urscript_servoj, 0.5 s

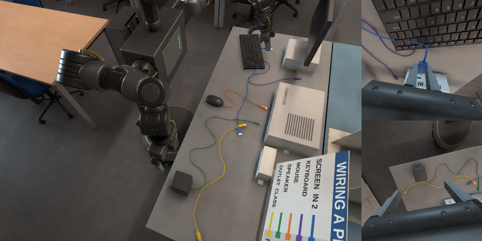R joints 1 143 -2 103 -73 51 109, 348 -540 1177, 0 0 -100, 0 100 0, 110. L joints 112 51 -112 105 -70 -4 141, 576 371 940, 34 -1 -94, 4 100 0, 20. Torso joints 666. Base. Camera 565 -775 1868, -27 46 -85, 92 37 -10
servoj([0.0193, 2.4941, -0.0395, 1.7979, -1.2745, 0.8881, 1.9106]) # right
rq_move(0) # right
servoj([1.9468, 0.8950, -1.9495, 1.8402, -1.2145, -0.0639, 2.4627]) # left
rq_move(209) # left
set_torso([0.666])
set_base([0.000, 0.000, 0.0000])

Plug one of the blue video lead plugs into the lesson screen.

servoj([1.8284, 0.7808, -1.9530, 1.5684, -1.1254, -0.0571, 2.3494]) # left
rq_move(255) # left
